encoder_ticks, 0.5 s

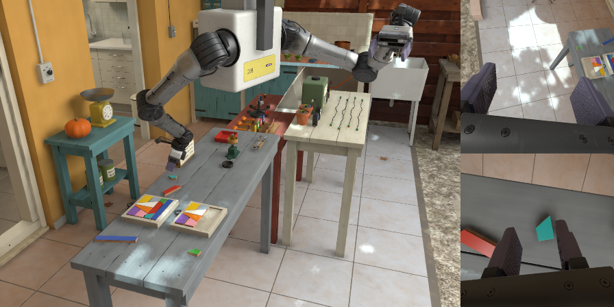R joints -53 9 -62 69 -37 -64 49, -372 -72 936, -31 -24 -92, -61 79 0, 45. L joints 62 31 -31 103 -80 88 -27, 517 105 1542, 1 -82 -57, -100 0 -1, 94. Torso joints 689. Base. Camera 946 -1262 1801, -57 71 -42, 78 62 -1
1440,2150,1338,2837,1626,1318,2611,45,2756,2397,1697,3222,1142,3044,1744,94,689,0,0,2048

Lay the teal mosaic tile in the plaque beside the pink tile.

1444,2135,1325,2803,1606,1315,2605,45,2755,2397,1697,3222,1142,3044,1744,94,689,0,0,2048
